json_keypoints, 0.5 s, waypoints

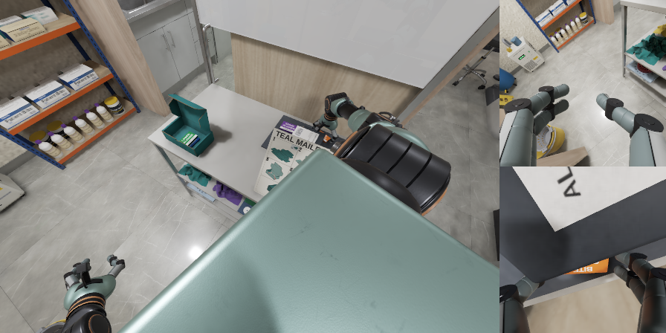R 297 -771 27, -2 -20 -98, 99 -12 1, 84, tips 0 -51 145, 12 50 146, -12 50 147. L 419 237 172, 79 0 -61, -31 -86 -40, 36, tips 0 27 145, 12 -26 146, -12 -26 146. Base. Head -43 58. Camera 100 -48 748, 38 -36 -85, -69 -73 0
{"right": {"points": [298.5, -746.2, 144.0, 244.8, -764.8, 26.2, 348.2, -776.8, 27.0], "thumb": [0.0, -51.0, 145.2], "index": [11.5, 50.2, 146.3], "middle": [-11.5, 50.4, 146.7]}, "left": {"points": [323.8, 237.5, 245.4, 410.0, 213.1, 160.9, 427.2, 261.2, 182.9], "thumb": [0.0, 26.9, 145.1], "index": [11.5, -25.6, 146.3], "middle": [-11.5, -26.2, 146.4]}, "base": [0.0, 0.0, 0.000], "head": [-0.758, 1.019]}

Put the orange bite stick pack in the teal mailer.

{"right": {"points": [298.9, -746.1, 142.1, 254.2, -765.7, 24.6, 337.7, -775.5, 24.6], "thumb": [0.0, -39.6, 145.4], "index": [11.5, 39.5, 146.2], "middle": [-11.5, 34.7, 145.8]}, "left": {"points": [324.6, 237.1, 245.5, 410.7, 212.8, 160.9, 427.8, 260.6, 182.7], "thumb": [0.0, 26.9, 145.0], "index": [11.5, -25.7, 146.2], "middle": [-11.5, -26.2, 146.3]}}
